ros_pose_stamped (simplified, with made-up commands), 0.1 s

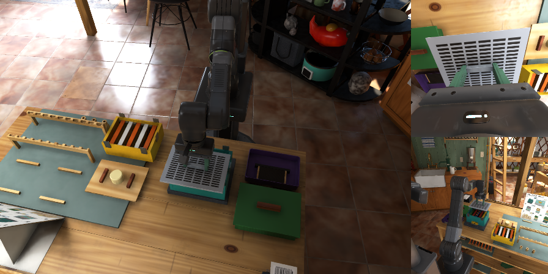R 632 13 1082, 0 0 -100, 0 -100 0, 59. Base. Camera 1162 173 1893, -62 -15 -77, -22 98 -1
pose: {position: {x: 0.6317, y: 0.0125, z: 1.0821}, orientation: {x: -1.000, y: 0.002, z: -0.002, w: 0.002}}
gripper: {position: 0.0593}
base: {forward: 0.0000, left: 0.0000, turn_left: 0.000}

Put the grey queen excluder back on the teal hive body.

pose: {position: {x: 0.5881, y: 0.0125, z: 1.0754}, orientation: {x: -1.000, y: 0.002, z: 0.000, w: 0.001}}
gripper: {position: 0.0494}
base: {forward: 0.0001, left: 0.0000, turn_left: 0.000}
